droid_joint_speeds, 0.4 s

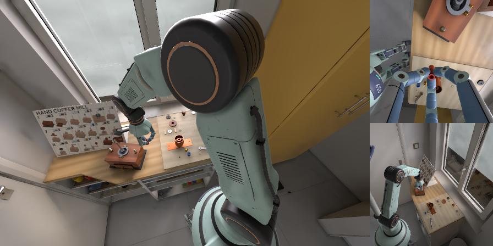R joints -23 19 108 -3 50 59, 420 179 211, -1 -1 -100, 83 -56 0, 8, tips 0 -11 146, 11 6 146, -11 6 146. Torso joints 314. Base. Camera 37 172 733, 57 -31 -76, -48 -88 0

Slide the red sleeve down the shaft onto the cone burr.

[-0.25, 0.24, -0.80, 0.00, 0.58, 0.23, 1.00, 0.000, 0.000, 0.000, 0.000, 0.000, 0.000, 0.000, 0.000, 0.000, 0.000, 0.000, 0.000, 0.000]
